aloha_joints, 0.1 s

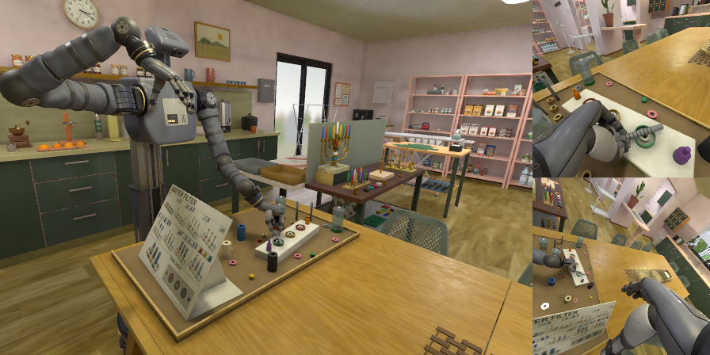R joints 103 76 -68 117 100 -83 14, 446 -297 1324, 0 0 -100, 87 50 0, 96, tips 15 -12 123, 21 106 124, 4 106 125, -13 107 122, -28 104 102. L joints 19 3 -36 72 -26 -58 104, 609 69 832, 37 -33 -87, -67 -74 0, 0, tips 15 -35 124, 16 -55 126, 6 -43 71, -10 -40 63, -21 -39 57. Torso joints 838. Base. Camera 1123 -863 1361, -50 82 -27, 85 53 3
[0.338, 0.046, -0.625, 1.255, -0.447, -1.011, 1.814, 0.00, 0.015, -0.035, 0.124, 0.016, -0.055, 0.126, 0.006, -0.043, 0.071, -0.010, -0.040, 0.063, -0.021, -0.039, 0.057, 1.793, 1.332, -1.193, 2.035, 1.746, -1.446, 0.243, 1.00, 0.015, -0.012, 0.123, 0.021, 0.106, 0.124, 0.004, 0.106, 0.125, -0.013, 0.107, 0.122, -0.028, 0.104, 0.102, 0.838, 0.000, 0.000, 0.000]

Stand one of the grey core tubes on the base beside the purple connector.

[0.344, 0.065, -0.631, 1.341, -0.409, -1.084, 1.777, 0.00, 0.017, -0.049, 0.119, 0.019, -0.041, 0.121, 0.006, -0.043, 0.069, -0.010, -0.040, 0.061, -0.020, -0.039, 0.055, 1.793, 1.332, -1.194, 2.035, 1.746, -1.446, 0.243, 1.00, 0.015, -0.012, 0.123, 0.021, 0.106, 0.124, 0.004, 0.106, 0.125, -0.013, 0.107, 0.122, -0.028, 0.104, 0.102, 0.838, 0.000, 0.000, 0.000]
